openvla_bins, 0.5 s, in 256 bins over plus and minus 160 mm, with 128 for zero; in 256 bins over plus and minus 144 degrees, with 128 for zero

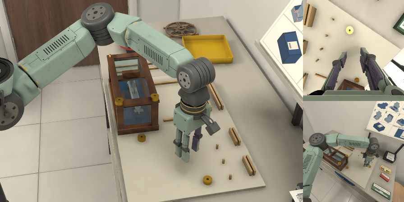R 102 130 1111, -1 78 63, -76 40 -51, 38. Base. Camera 891, 0 -78 -62

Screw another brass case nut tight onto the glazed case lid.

166 172 124 128 111 114 81 128 128 128
